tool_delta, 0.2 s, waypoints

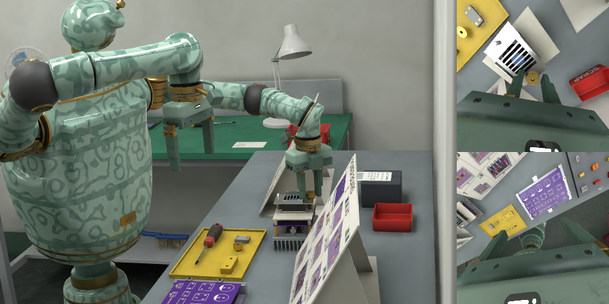R -107 409 1357, 0 100 0, -54 0 -84, 110. L 158 627 1672, 0 100 1, 91 0 40, 35. Base. Camera 754, -2 29 96, 100 8 0

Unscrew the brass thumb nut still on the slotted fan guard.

R500501500 L500499500500500551465 B500500500
